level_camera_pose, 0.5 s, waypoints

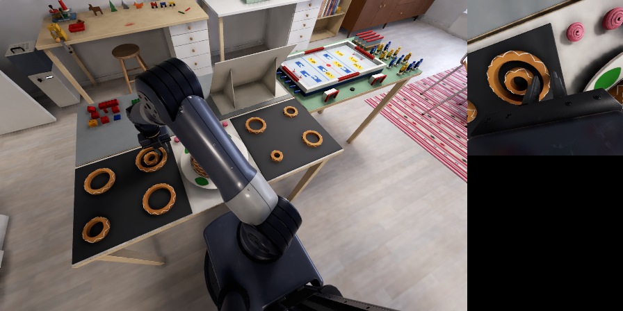R -312 658 448, 1 100 -1, 92 -1 40, 24. Base. Camera 694, 0 84 54, 100 0 0
R422665362501600499592499540024 B500500500

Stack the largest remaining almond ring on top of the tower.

R422667362501600499592500540024
